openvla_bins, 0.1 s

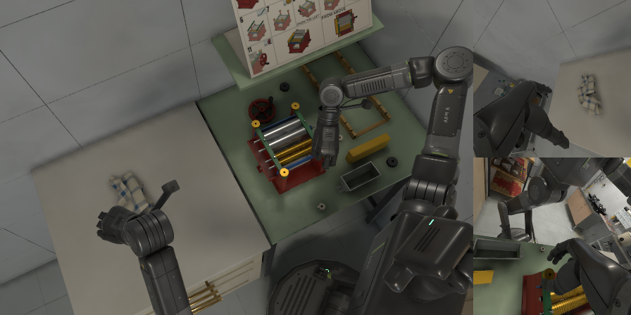R 278 -5 1291, 4 41 91, -7 91 -40, 39, tips 16 17 125, 24 70 125, 6 71 126, -10 40 66, -21 39 60. L -239 165 970, 4 42 91, 89 40 -22, 96, tips 15 12 123, 21 -106 124, 4 -106 125, -13 -107 122, -28 -104 102. Base. Camera 1329, -3 -42 -91

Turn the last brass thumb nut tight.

129 130 126 128 128 128 62 128 129 128 128 128 128 128 128 128 128 128 128 128 128 128 128 128 128 128 128 128 255 128 128 128 128 128 128 128 128 128 128 128 128 128 128 128 128 128 128
